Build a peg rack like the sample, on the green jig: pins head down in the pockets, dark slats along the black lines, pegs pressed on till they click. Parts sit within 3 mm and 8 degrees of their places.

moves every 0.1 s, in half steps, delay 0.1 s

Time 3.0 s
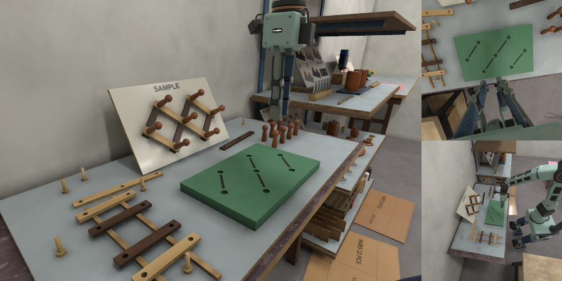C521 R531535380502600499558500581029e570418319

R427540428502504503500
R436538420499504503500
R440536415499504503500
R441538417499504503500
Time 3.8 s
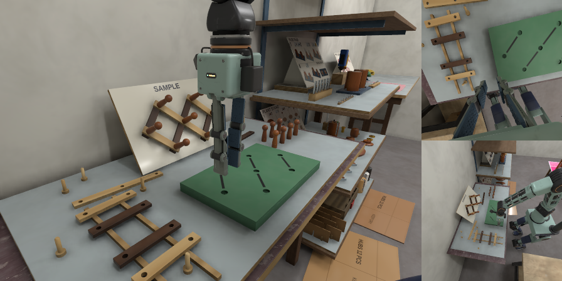C521 R502551348501600500563499577029e554422311

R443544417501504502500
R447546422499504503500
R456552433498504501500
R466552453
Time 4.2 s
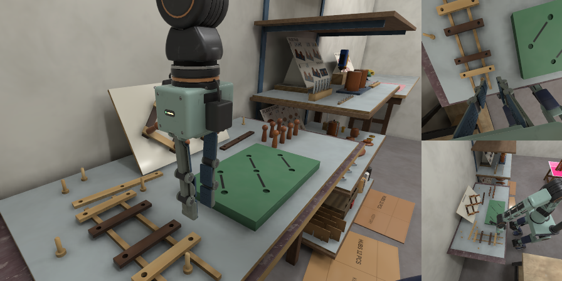C521 R490561330501600501566499575029e543428304

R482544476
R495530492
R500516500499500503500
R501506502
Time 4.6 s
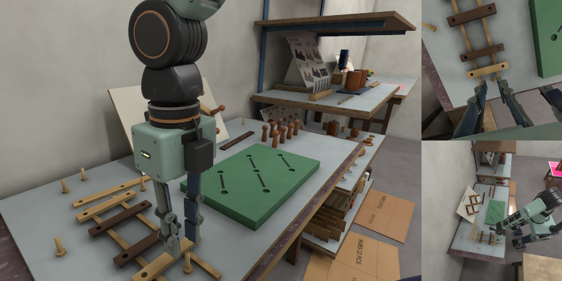C521 R485570324501600501567499575029e535433301

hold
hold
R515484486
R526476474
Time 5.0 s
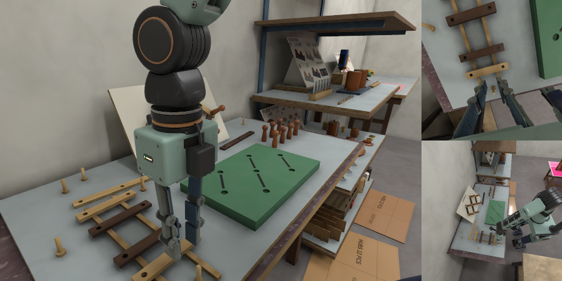C521 R485571324500600500567500575029e535433302

R521490477
R507514493
R502518499
hold
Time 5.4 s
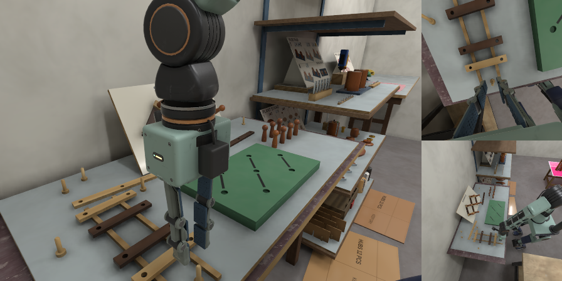C521 R489570320500600500567500575029e539431300

hold
hold
R505522492
R510542486
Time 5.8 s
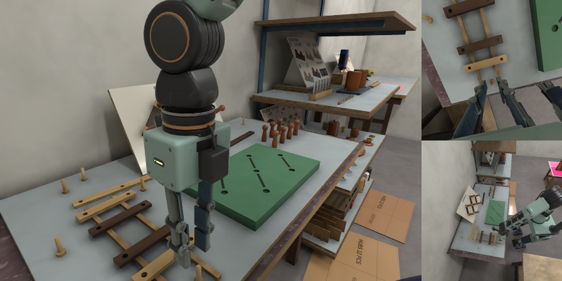C521 R489571320500600500567500575029e538431300

R510540489
R503522498
R500508500
R500504500
